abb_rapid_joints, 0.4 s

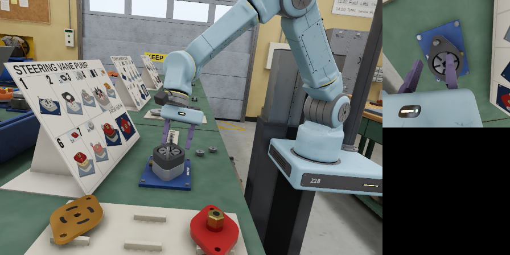R joints 57 38 -21 100 39 49 62, 302 -517 99, 38 -12 -92, -11 -99 8, 48. Torso joints 527. Camera 906 -478 312, -96 3 -28, 0 100 9
MoveAbsJ [56.8,37.9,-20.8,99.9,38.6,48.7,61.7], vmax, fine, tool0;
g_MoveTo 48.4;
Set_torso [526.9];

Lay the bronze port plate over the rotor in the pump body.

MoveAbsJ [39.5,39.2,-37.8,105.3,51.2,30.7,96.8], vmax, fine, tool0;
g_MoveTo 72.0;
